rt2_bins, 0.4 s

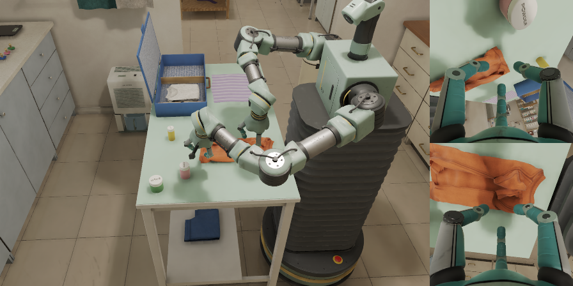R 383 62 959, 4 -26 -97, -94 33 -12, 50, tips 0 -33 147, 28 17 147, -28 16 147. L 590 96 948, 7 -44 -90, 100 9 3, 50, tips 0 33 146, 29 -16 146, -29 -16 146. Base. Camera 560 1102 1855, -2 -75 -66, -100 3 -1

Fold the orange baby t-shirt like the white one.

0 126 126 129 128 127 128 165 128 128 128 128 128 128 128 128 128 126 126 130 128 127 128 165 128 128 128 128 128 128 128 128 128 129 129 131
